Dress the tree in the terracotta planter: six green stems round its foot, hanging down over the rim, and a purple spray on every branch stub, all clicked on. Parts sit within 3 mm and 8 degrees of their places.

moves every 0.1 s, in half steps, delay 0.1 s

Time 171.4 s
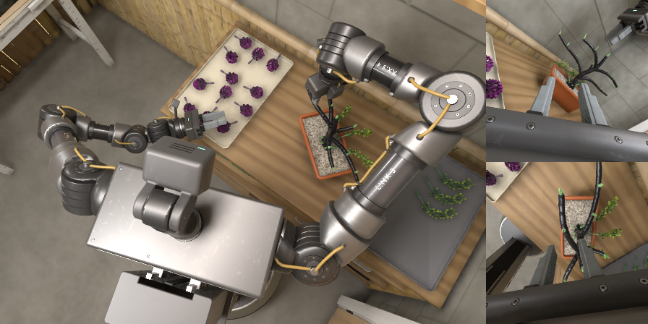C574 R548726362500600500590500544034e585640315 L476762365597498523517443420036e351738352

R515502503498464501500
R522502505497460500500
R528504505497458500500
R535506505497458500500
R539510504497458500500e505498493
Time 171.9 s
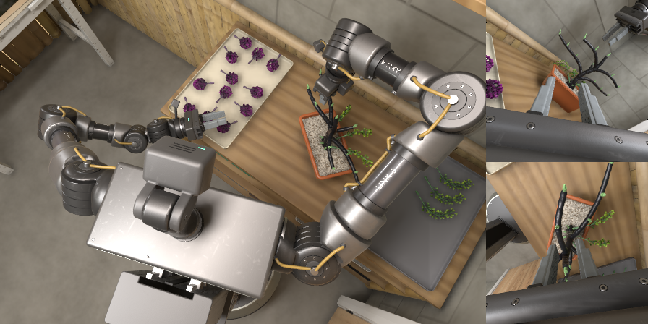C574 R552727363499600498570502571027e586640314 L476762365597498523517443420036e351738352

R545514501497458500500e506498492
R547516500499458498500
R550520497499458498500
R554524496499458498500
R559528492500458500500
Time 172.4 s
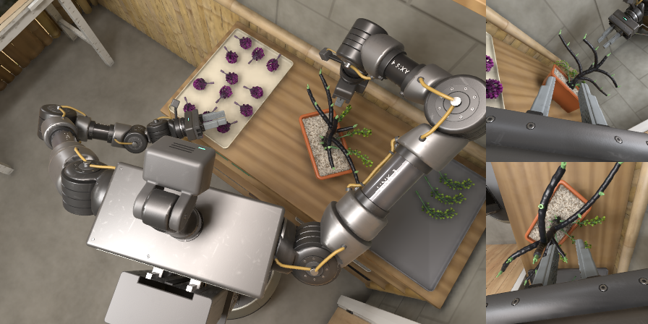C574 R563731363501600496542503591027e588640313 L476762365597498523517443420036e351738352

R559532490500458500500e538530484
R561536486501456502500
R561538483500456500500
R564540480503458500500e543538474
R563542479503458500500e547542469
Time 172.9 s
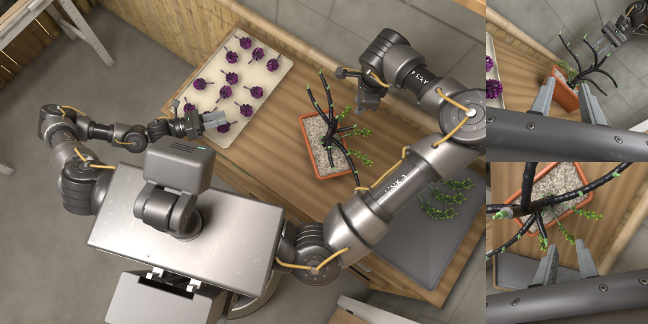C574 R578739360502600497507503600027e596646309 L476762365597498523517443420036e351738352

R565546475503458500500
R565548472503456500500e543540464
R562550469503458500500e546546459
R561550467503458500500e545548457
R560552466503458500500e544552453
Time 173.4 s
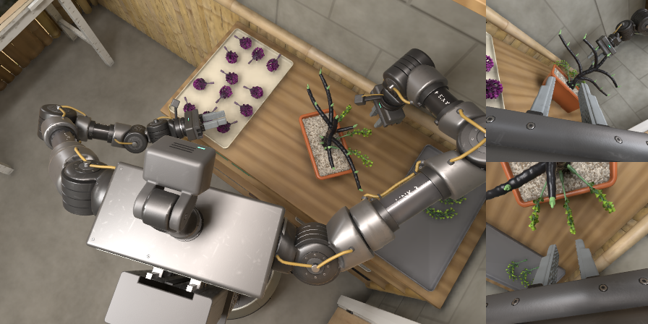C574 R593750354501600500472501596027e607657300 L476762365597498523517443420036e351738352

R559550464504458502500e538550455
R559550461504458502500e536550452
R558550460501458502500e533548452
R555550459501458502500e530548452
R552548459501458502500e526546453
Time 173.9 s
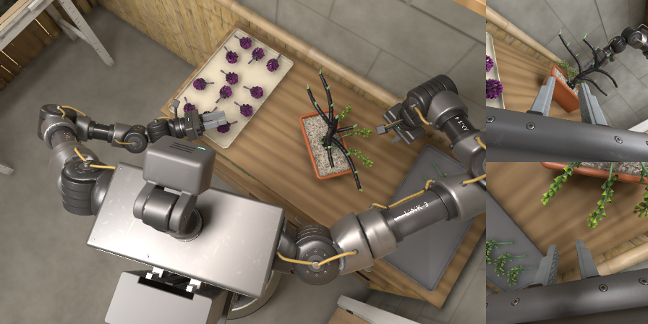C574 R607763345500600502441498581027e616668289 L476762365597498523517443420036e351738352

R552546459503456500500e523544452
R549544456503458500500e518542456
R548542457500458500500e517538457
R547542456500458500500e512530464
R543540458500456500500e510526465
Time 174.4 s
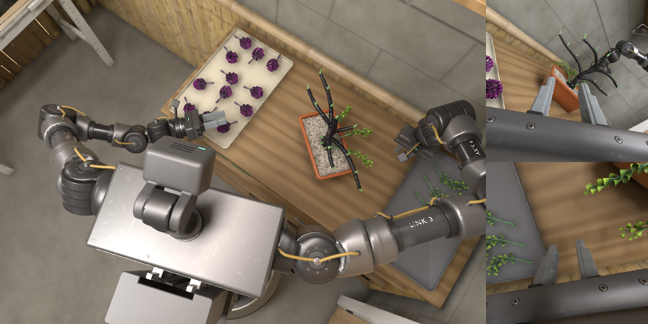C574 R619774335498600502417497556027e622679278 L476762365597498523517443420036e351738352

R542540457500456500500e509528467
R541538458500456500500e509530467
R541534458500458500500e505524472
R536532459499458498500e507520474
R535532461499458498500e505518478
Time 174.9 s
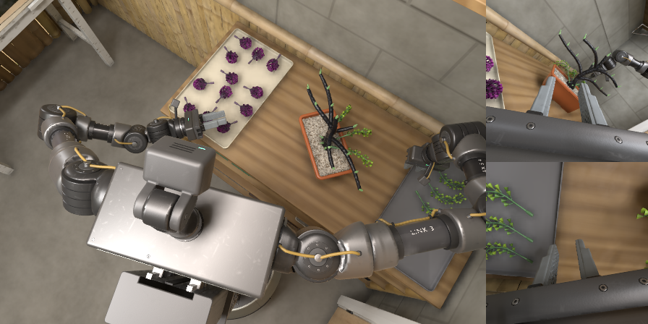C574 R629783325497600501403497523027e624685270 L476762365597498523517443420036e351738352

R533530462499458498500
R533528462499458498500
R529526463499458498500
R529526463497458497500e502516480 Le499500498
R527526467499460496500
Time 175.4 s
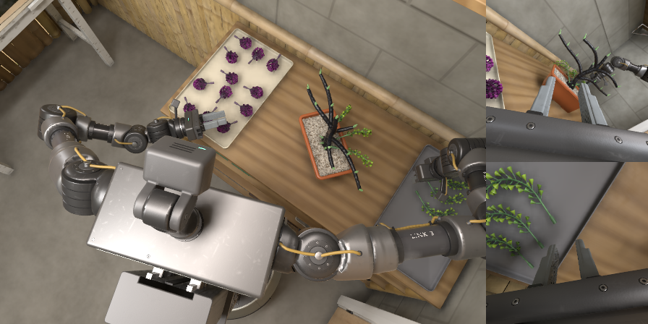C574 R637790316498600499401498488027e624689266 L476762365597498523517443420036e351738352

R522526471499462496500
R518530477499468498500
R513530481499476498500
R508522491499486498500
hold
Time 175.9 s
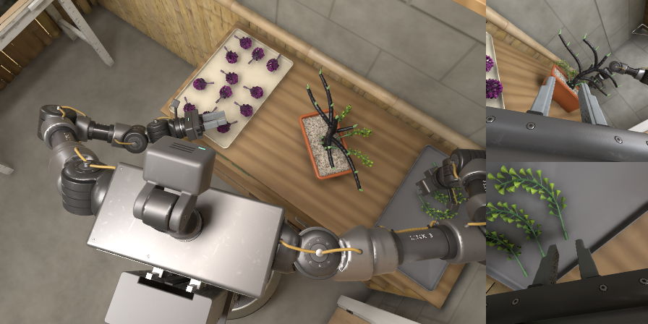C574 R642797310501600498407500462027e625692264 L476762365597498523517443420036e351738352

hold
hold
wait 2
R500518500
R499534498500498500500
R499542498
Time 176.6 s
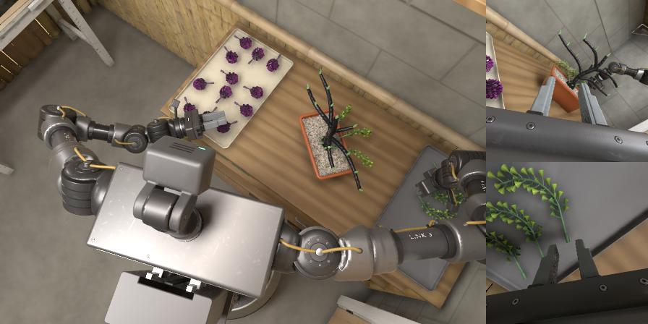C574 R642799310501600498408500461027e624693264 L476762365597498523517443420036e351738352

R500536500
R500530500
R499524498
R500520500
R500516500
